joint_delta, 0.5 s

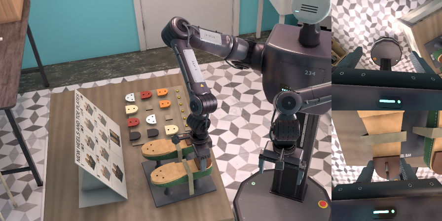R joints -42 134 30 117 -57 19 18, 433 -277 959, 0 0 -100, -76 -65 0, 58. L joints 130 9 -118 83 -75 42 160, 511 35 1109, 0 0 -100, 0 -100 0, 110. Torso joints 729. Base. Camera 1447 171 2241, -64 -36 -67, -43 90 -8

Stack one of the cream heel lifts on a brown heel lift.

R510499501502494507500511 L500500500501500500500500 B500500500
